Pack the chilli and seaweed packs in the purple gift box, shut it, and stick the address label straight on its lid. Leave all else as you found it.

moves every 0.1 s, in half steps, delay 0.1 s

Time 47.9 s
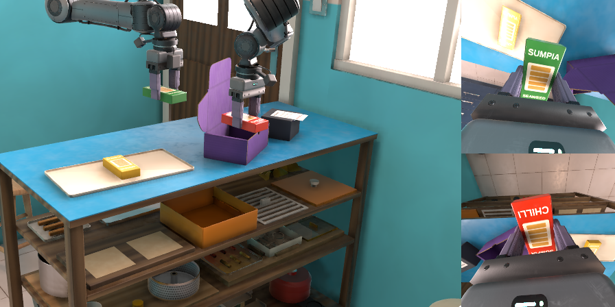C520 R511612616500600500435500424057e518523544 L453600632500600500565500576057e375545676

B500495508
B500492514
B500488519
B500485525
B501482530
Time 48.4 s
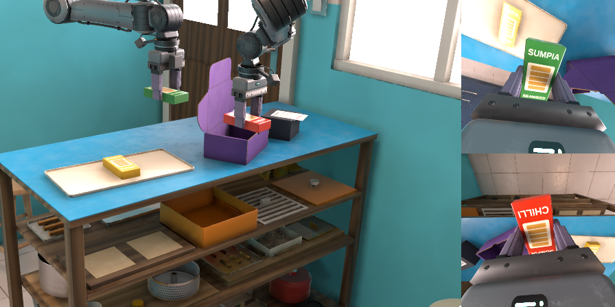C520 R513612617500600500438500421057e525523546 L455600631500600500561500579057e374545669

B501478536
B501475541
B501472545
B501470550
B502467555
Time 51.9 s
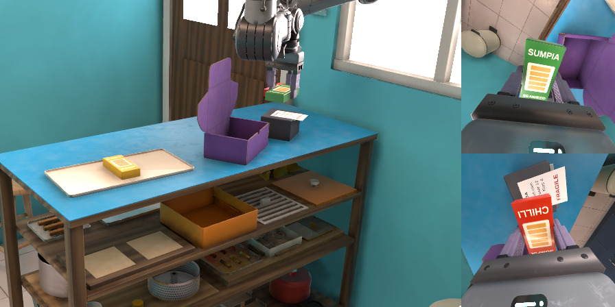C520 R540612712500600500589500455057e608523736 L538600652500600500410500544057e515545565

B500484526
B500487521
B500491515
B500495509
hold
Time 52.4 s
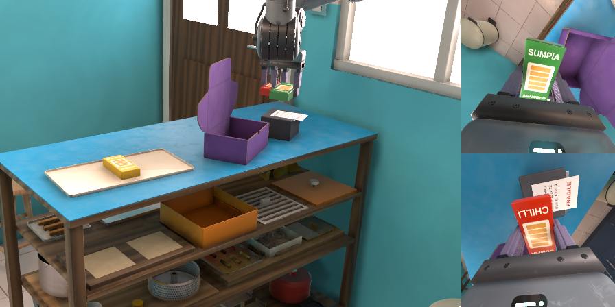C520 R536612717500600500593500464057e602523748 L540600657500600500407500536057e525545568

hold
hold
hold
L484512506
L464526513
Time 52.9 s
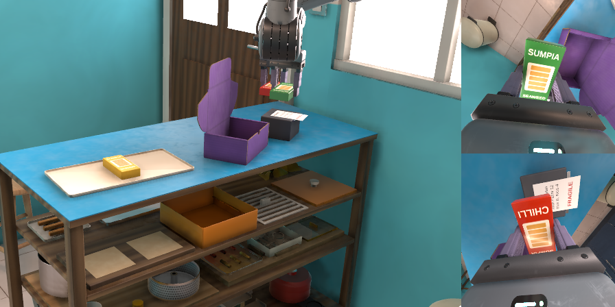C520 R536612717500600500594500465057e601523748 L540600657500600500406500535057e526545568

L444540520
L431552525
L422558530
L420558531
L423556528
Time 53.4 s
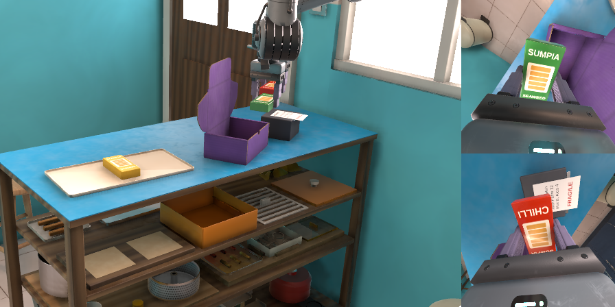C520 R536612717500600500594500465057e601523748 L524612663500600500406500535057e526546574

L430550527
L448538519500502500500
L466528514
L482536506
L496550500
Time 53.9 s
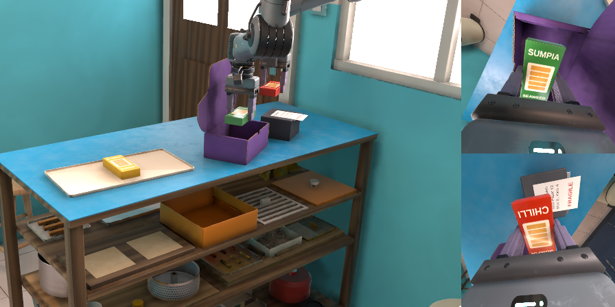C520 R536612717500600500594500465057e601523748 L508625670501600500407501536057e521547584

L500568500
L500578500
L500568500
L500554500
L500544500
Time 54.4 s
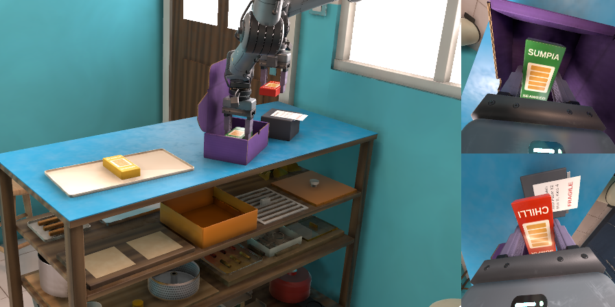C520 R536612717500600500594500465057e601523748 L507643670500600500407500536057e516546590

L500538500500500500513
L500522500
hold
hold
hold
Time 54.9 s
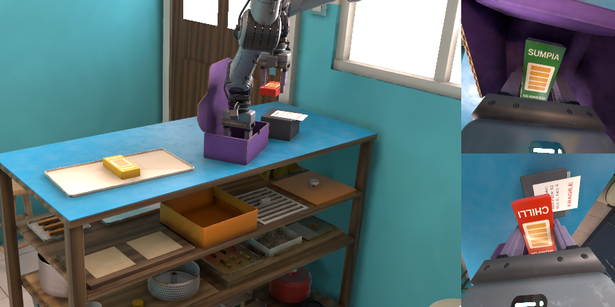C520 R536612717500600500594500465057e601523748 L507651670500600500407500536057e515545595

hold
hold
hold
hold
hold
L500496500
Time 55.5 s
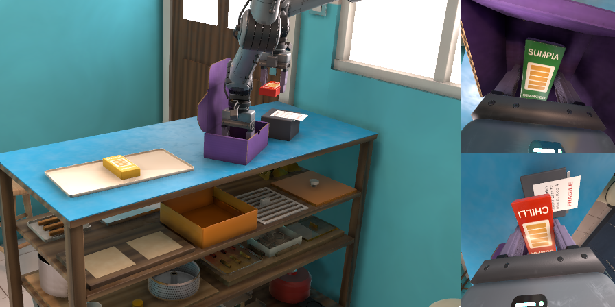C520 R536612717500600500594500465057e601523748 L507651670500600500407500536070e515545595

L500472500
L500444500
L501412498
L501398498
L500432500e527504472
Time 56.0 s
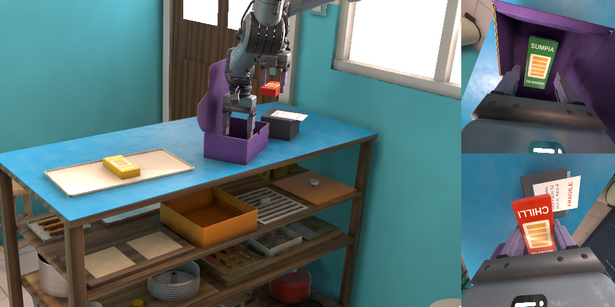C520 R536612717500600500594500465057e601523748 L507633670500600500407500536070e518546586

L500478500e530502491
L502498501500500500500e529500499
Le527500503
Le526500505
L500500500499500502460e526500506
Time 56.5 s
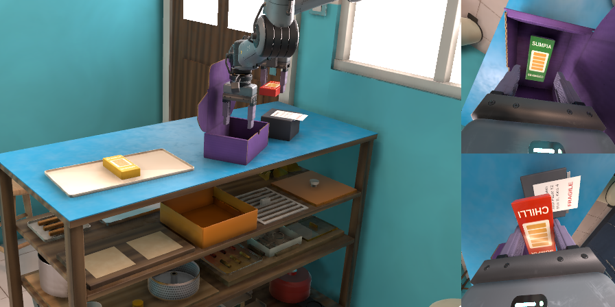C520 R536612717500600500594500465057e601523748 L507630669501600500407500536070e524547585

L494472484502500501500e524500480
L484430461507500499500
R489504485 L472412434510500496500
R478510465 L464416420511500494500
R463518439 L459422413513500495500
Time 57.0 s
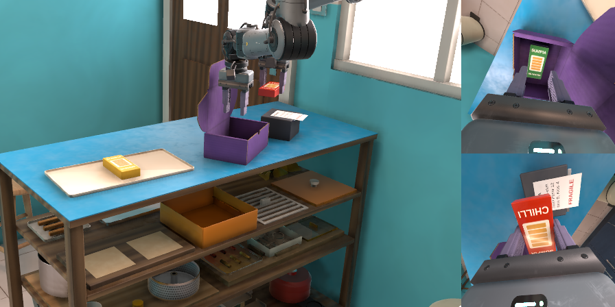C520 R533613713500600500593500464057e599526746 L502613657503600508407500536030e537545572

R449524415 L455424411515500495500
R438528404 L436440432510500498500
R437528402 L412464467505500498500
R436526406 L409480499
R439526407 L431492510
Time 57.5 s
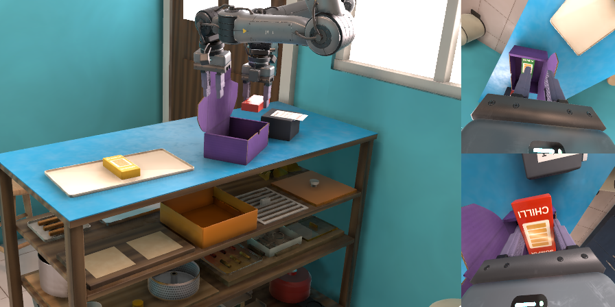C520 R517621688500600500593500465057e581538729 L483599644506598516407500536030e554542583

R452522419 L459500509
R467514445
R482508471 L499500502
R494504489
hold
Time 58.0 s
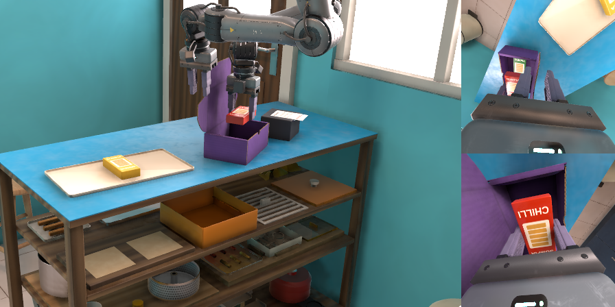C520 R509625674500600500594500465057e571541719 L478599644506599516407500536030e550543586

hold
R500528500
R501558498
R502566501
R499562502
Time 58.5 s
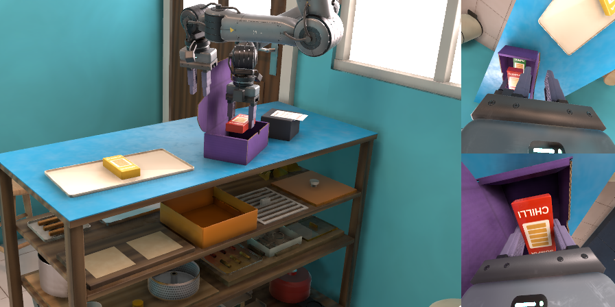C520 R509635674500600500594500465057e569540720 L478599644506599516407500536030e550543586

R499554502
R500542500500502500513
R502524501
hold
hold
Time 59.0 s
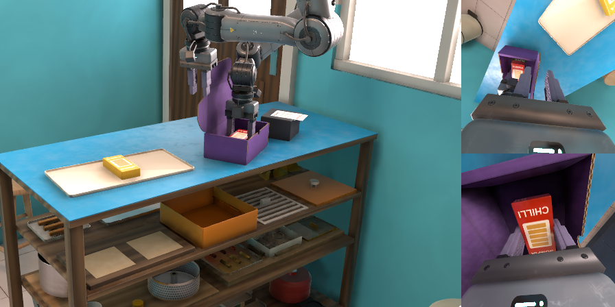C520 R509644674501600500593500464066e566540718 L478599644506599516407500536030e550543586

hold
hold
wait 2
R500476500
R500448500
R503420503
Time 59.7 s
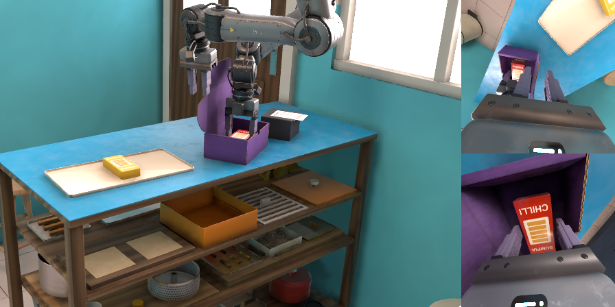C520 R509640674500600500593500464070e567540719 L478599644506599516407500536030e550543586

R505400513497500501460
R511402540495500502500
R521414568490500502500e545488543
R528422583488500503500e541474567
R527428590488500503500e530450598
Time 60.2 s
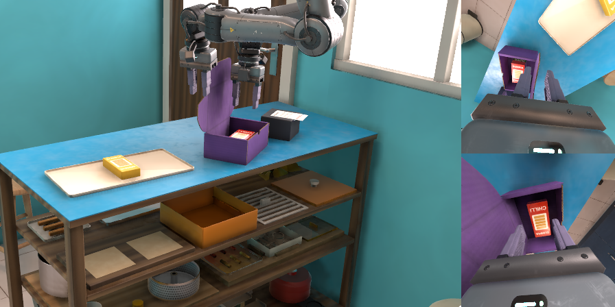C520 R512615685497600494593500464049e578539725 L478599644506599516407500536030e550543586

R525430591488500503500e519424619
R512434590488500503500e510410619 L499500502
R475456579490500502500e480420589
R442478565e449440554
R436490544e447468523
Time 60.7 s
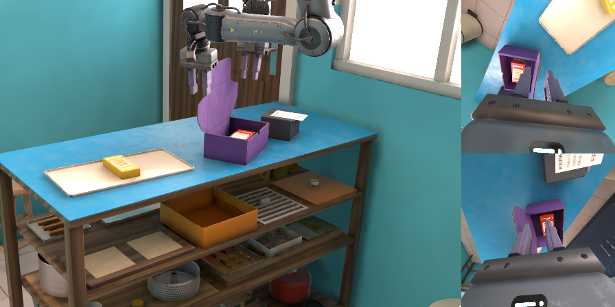C520 R510599709494599485593501464030e578518755 L478599645506599516407500536030e550543586

R454498526498500499500
R480502511
R492500503
hold
hold
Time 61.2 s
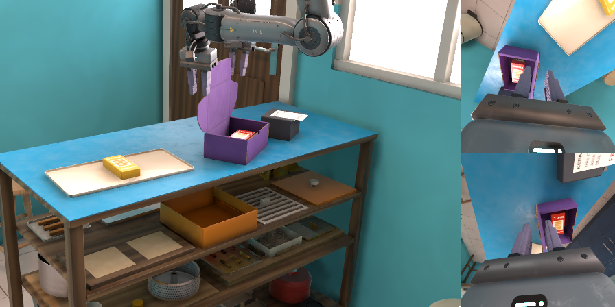C520 R504599713494598484593500464030e573517756 L478599645506599516407500536030e549543586

R501518498 L501518503
R500536496 L502536505
R499544491 L504546506
R497546492 L503546508
R496542494 L503540508
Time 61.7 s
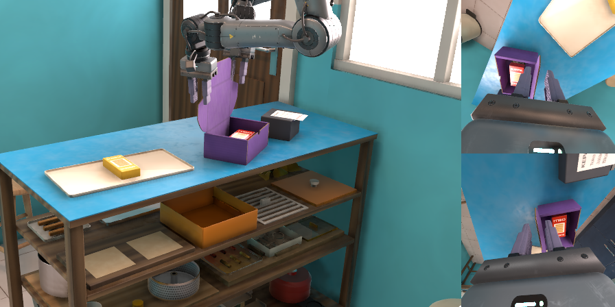C520 R503607711494598484593500464030e572519753 L478607646506599516407500536030e548543585

R498532495 L502532505
R499516497 L501518503
hold
R500500500
R500500500500500500477 L500500500500500500477
hold
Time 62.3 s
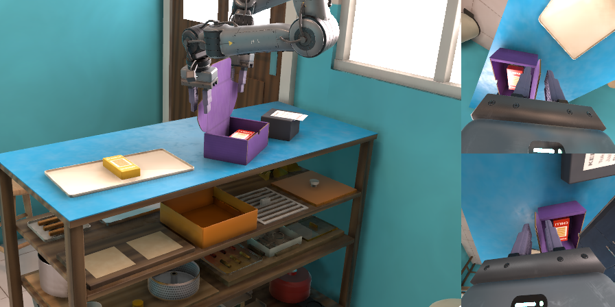C520 R503613711494599484593500464030e572521751 L479613647506599516407500536030e547544585

hold
hold
hold
hold
hold
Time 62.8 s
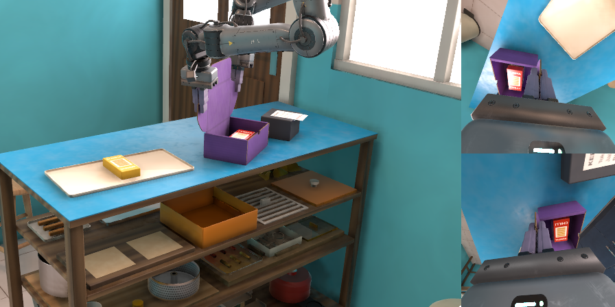C520 R503613711494599484593500464007e572521751 L479613647506599516407500536007e547544585

R500500500500500500497 L500500500500500500497
hold
hold
hold
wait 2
R506500496500518500500 L507500499500480500500
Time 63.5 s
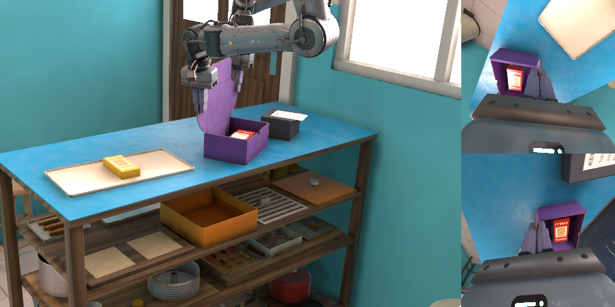C520 R503613711494599484593500464006e572521751 L479613647506599516407500536006e547544585

R514500493500540500500 L515500495500458500500
R521500487500554500500 L523500497500446500500
R520500484500564500500 L525500498500436500500
R517500479500570500500 L527500503500430500500e515494469
R516500477500572500500 L528500505500428500500e506496474
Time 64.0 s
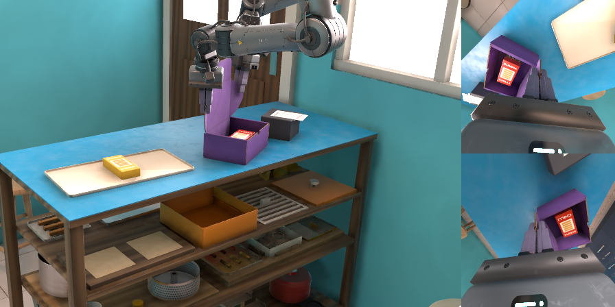C520 R507613708487598488568500426006e582525749 L483613646498599517400500491006e551542577

R513500475500572500500 L528500510500428500500e494500478
R507500473500572500500 L525500513500428500500e486504487
R505500472500570500500 L522500516500430500500
R503500473500568500500 L520500519500432500500
R500502474500564500500 L516500520502436501500
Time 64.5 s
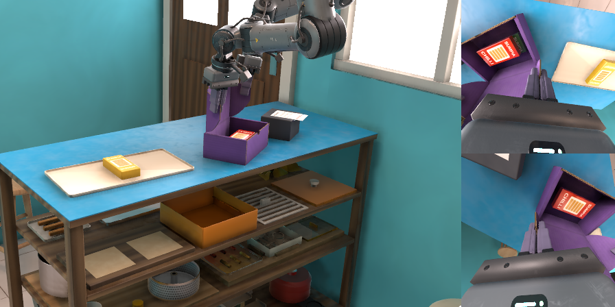C520 R510613701482598499505500400006e589532740 L490613649487598512429499429006e547544575

R498502475500558504500 L514502519503444503500
R502506479502546510500e516502494 L515504515507454509500
R505508483505532515500e507484525 L518506510509466515500
R511510485505518519500 L518510503509480519500
R514512488505508524500 L516512498510492524500
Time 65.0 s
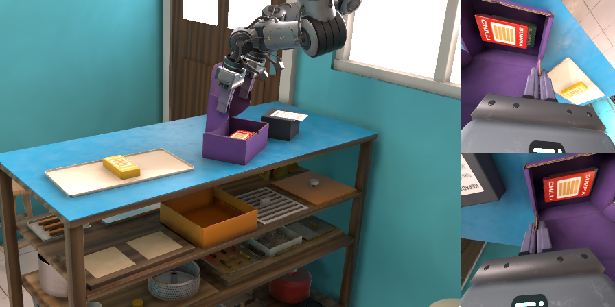C520 R511614695475596511461500408006e591531741 L495614653474596509467500405006e554542580

R515514489507502525500 L517514496511498524500
R517516492509500525500 L515516495511500526500
R516518494509500525500 L515516495511502526500
R516520494511500526500 L515518495510502528500
R516524494514498530500 L516522494513502531500
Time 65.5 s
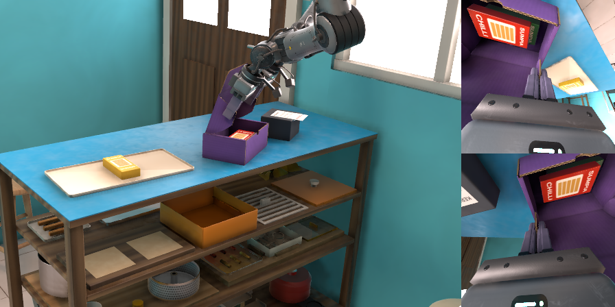C520 R515617693455587518459498409006e581525748 L499618652454587516469501405006e560539573

R516528494514496534500e485542444 L516524494513502536500
R513530495516496535500e524552428 L515526491512504538500
R515530495518496536500e545552419 L514528493512504538500
R512528497517494531500e545542425 L508526492509506534500
R509524499518494525518e538532436 L504520495505506528500
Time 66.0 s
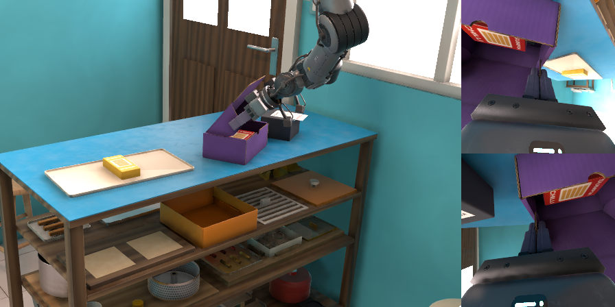C520 R519624692429565527462498407006e581536732 L503625650428564527466501406006e561538571

R504516500511496515500e525520456 L501512498503504519500
hold
hold
R500500500
R516490494e520500500
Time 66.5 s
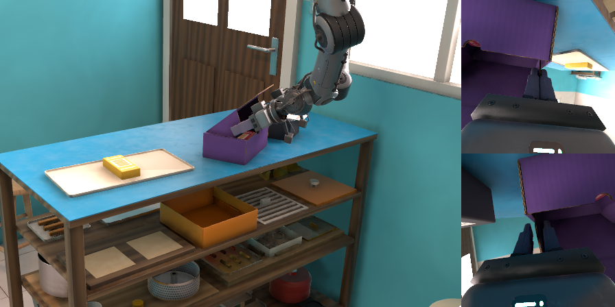C520 R520628692421553530465501406024e586541723 L503628649421553531463499407006e559539574

R536476487500500500516e546498500
R557460478498500495500e569490507
R568444472495502487500e584480516
R570430469490502476500e595468523
R566420467486502466500e600460520
